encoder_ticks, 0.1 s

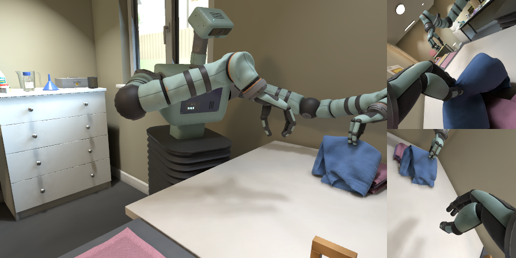R joints 88 46 -49 99 96 -82 43, 577 -14 202, 6 7 -100, 64 76 9, 24, tips 13 21 104, 18 58 105, 3 58 105. L joints 64 52 -9 56 153 -128 -31, 593 311 138, 0 -34 -94, 1 94 -34, 1, tips 19 -28 105, 18 -44 106, 3 -39 105. Torso joints 149. Base. Camera 1054 -507 366, -87 44 -23, 45 89 1
3050,2570,1493,3173,3139,1119,2533,24,13,21,104,18,58,105,3,58,105,2772,2639,1941,2680,3785,588,1690,1,19,-28,105,18,-44,106,3,-39,105,149,0,0,2048

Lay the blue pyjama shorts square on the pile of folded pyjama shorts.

3050,2570,1493,3173,3139,1119,2533,24,13,21,104,18,58,105,3,58,105,2766,2646,1944,2649,3792,570,1669,0,17,-61,89,15,-20,94,4,-31,100,149,0,0,2048
